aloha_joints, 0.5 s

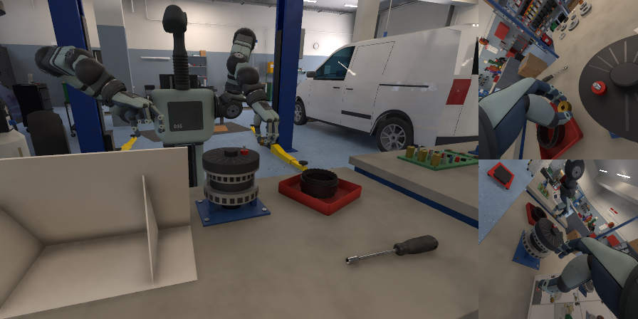R joints 150 48 42 107 21 -36 -73, 486 -138 241, 10 19 -98, 40 89 22, 57, tips 12 5 104, 20 74 105, 6 74 105, -8 34 55. L joints 157 6 23 104 36 -19 13, 548 182 202, 0 -2 -100, -93 -37 0, 18, tips 13 -22 104, 20 -52 105, 5 -53 106, -8 -36 47. Torso joints 622. Base. Camera 1184 -105 384, -90 29 -33, 31 95 1
[2.740, 0.105, 0.395, 1.809, 0.632, -0.326, 0.234, 0.22, 0.013, -0.022, 0.104, 0.020, -0.052, 0.105, 0.005, -0.053, 0.106, -0.008, -0.036, 0.047, 2.621, 0.839, 0.734, 1.860, 0.358, -0.633, -1.269, 0.71, 0.012, 0.005, 0.104, 0.020, 0.074, 0.105, 0.006, 0.074, 0.105, -0.008, 0.034, 0.055, 0.622, 0.000, 0.000, 0.000]

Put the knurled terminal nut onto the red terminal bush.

[2.686, -0.144, 0.474, 1.525, 0.816, -0.611, 0.443, 0.04, 0.013, -0.032, 0.101, 0.019, -0.047, 0.104, 0.005, -0.048, 0.103, -0.008, -0.036, 0.047, 2.622, 0.838, 0.735, 1.862, 0.358, -0.631, -1.267, 0.71, 0.012, 0.004, 0.104, 0.020, 0.074, 0.105, 0.006, 0.074, 0.105, -0.008, 0.034, 0.055, 0.622, 0.000, 0.000, 0.000]
